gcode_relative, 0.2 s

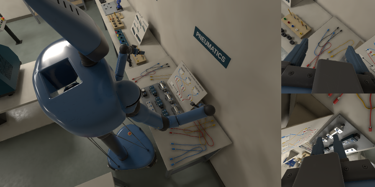R 563 -310 1012, 15 46 -87, -81 -45 -38, 26. L 504 371 1217, 72 26 -64, 34 -94 0, 94. Base. Camera -39 -604 2134, 26 51 -82, 82 -57 -10

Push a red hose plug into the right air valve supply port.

T1 G91 G1 X3.0 Y-4.6 Z-0.9 A6.4 B5.4 C-7.7 S26.1
